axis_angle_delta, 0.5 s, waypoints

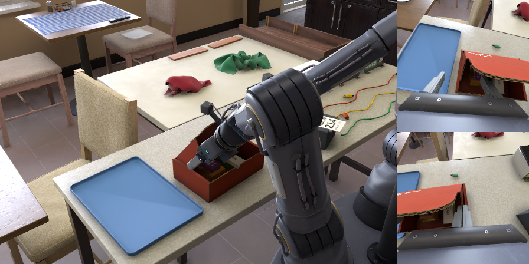R 433 -14 139, 65 5 -76, 5 -100 -3, 1. L 414 190 139, 64 5 -76, 13 -99 4, 85. Base. Camera -290 736 776, 68 -51 -53, -62 -79 -3

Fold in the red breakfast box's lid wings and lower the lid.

right position: -0.1 0.0 -0.1; rotation: -0.03 0.96 -0.26 0.9; gripper: 0.0
left position: -2.2 2.7 2.3; rotation: -0.09 0.89 -0.46 6.6
base: 0.0 0.0 0.0
